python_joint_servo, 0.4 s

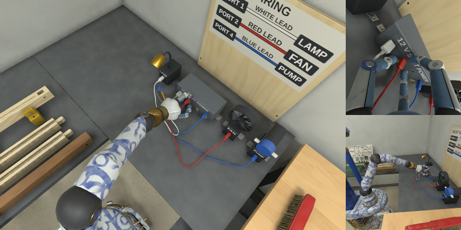R joints -30 26 -7 94 89 -20 -14, 720 191 55, 89 -2 -45, 20 -88 43, 34, tips 0 -25 147, 21 12 146, -21 13 147. Torso joints 292. Base. Camera 340 -65 826, 34 29 -90, 71 -70 4
arm.servo_j([-0.516, 0.453, -0.124, 1.648, 1.556, -0.353, -0.236])
arm.gripper.move(0.034)
arm.move_thumb(0.000, -0.025, 0.147)
arm.move_index(0.021, 0.012, 0.146)
arm.move_middle(-0.021, 0.013, 0.147)
torso.move(0.292)
base.move(0.000, 0.000, 0.000)

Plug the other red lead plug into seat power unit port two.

arm.servo_j([-0.549, 0.315, -0.107, 1.778, 1.583, -0.401, -0.262])
arm.move_index(0.022, 0.013, 0.147)
arm.move_middle(-0.021, 0.012, 0.147)
